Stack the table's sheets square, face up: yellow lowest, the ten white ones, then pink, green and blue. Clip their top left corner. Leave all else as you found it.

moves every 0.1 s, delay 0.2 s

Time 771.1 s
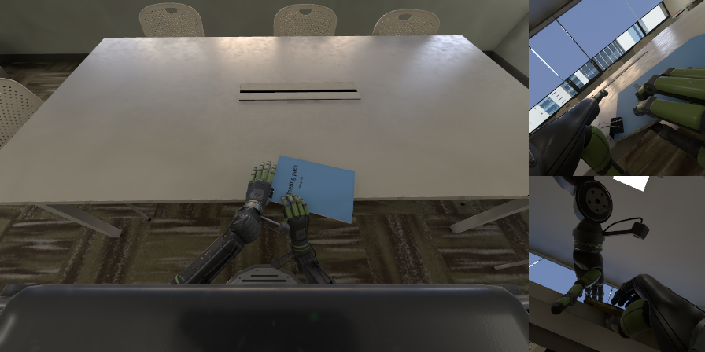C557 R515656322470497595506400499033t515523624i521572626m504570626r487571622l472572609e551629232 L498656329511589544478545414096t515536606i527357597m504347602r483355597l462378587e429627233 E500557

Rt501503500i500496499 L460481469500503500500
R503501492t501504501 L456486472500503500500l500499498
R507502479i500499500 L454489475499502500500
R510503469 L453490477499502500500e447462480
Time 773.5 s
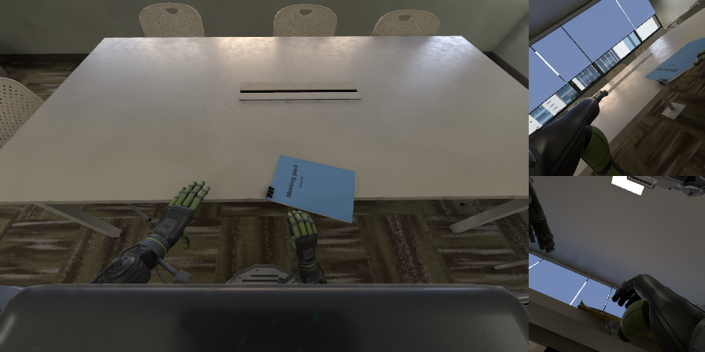C557 R520657307470497595505400499032t515523625i521570626m504570626r487571622l472573609e559627223 L447642301515589543471545416096t515536606i527357597m504347602r483355597l463379588e381590209 E500557

Re516499511 Ll499499499
R501499500e515499512 Ll499499499
Rt500502500i500498500m500498500r500498500l500499500e514498513
R501500496496502499500t500506500i500494500m500494500r500494500l500495500 Ll500499498
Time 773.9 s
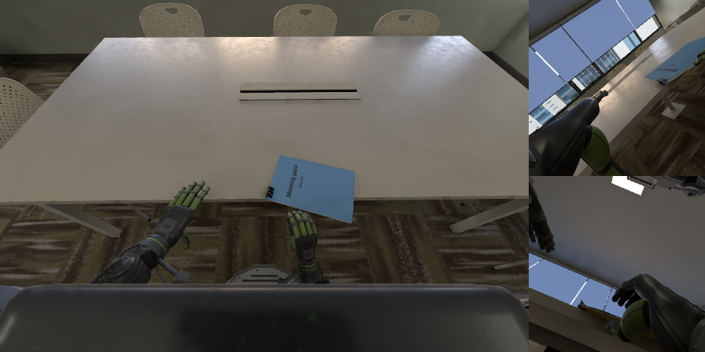C557 R520657307470497595506400499032t515523625i521570626m504570626r487571622l472573609e566627227 L447642301515589543471545416096t515536606i527357597m504347602r483355597l462377586e380590209 E500557

R501499488490506499500i500494500e513494477
R502498482486509499500t500506500i500494500m500494500r500494500l500495500
R503497483485509499500t500505500i500494500m500494500r500494500l500495500 Ll499499499
R503497486486509499500t500505500i500494500m500494500r500494500l500495500 Ll499499499
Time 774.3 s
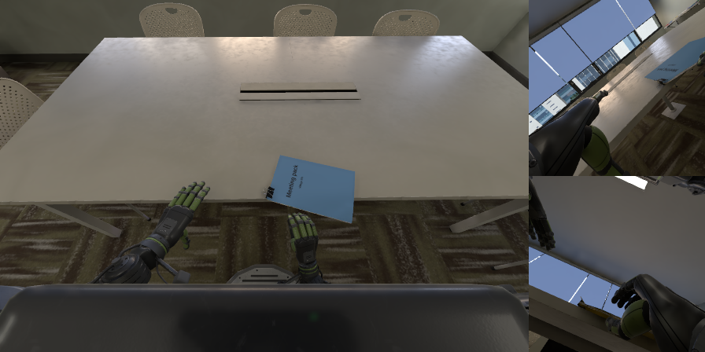C557 R521657303475507597505400509022t515528625i521565626m504565626r487565622l472568609e572625220 L447642301515589543471545416096t515536606i527357597m504347602r483355597l462378587e380590209 E500557

R505499489486509499500t500505500i500494500m500494500r500494500l500494500
R506499491485509499500t500505500l500494500 Ll500499498
R507499493486509499500t500505499i500496499m500498499
R508499494486509499500t500502499i500499499
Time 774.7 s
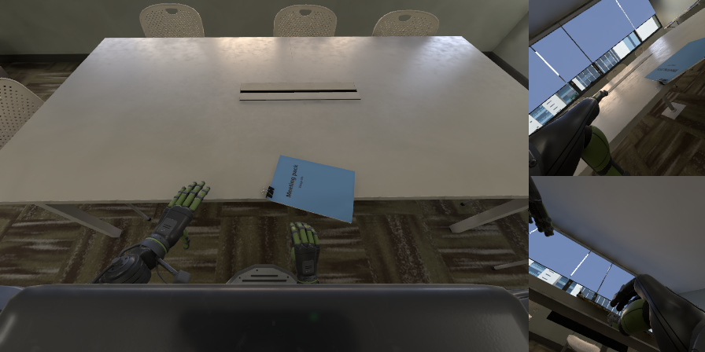C557 R523658297489530595506405530008t515535625i521557626m504557626r487558622l472561609e573620206 L447642301515589543471545416096t515536606i527357597m504347602r483355597l461377586e380590209 E500557

R509499496485509499500t500501500 Ll500499498
R509500498485509499500 Ll500499499
R510500499486509499500
R511500500486509499500e487491482
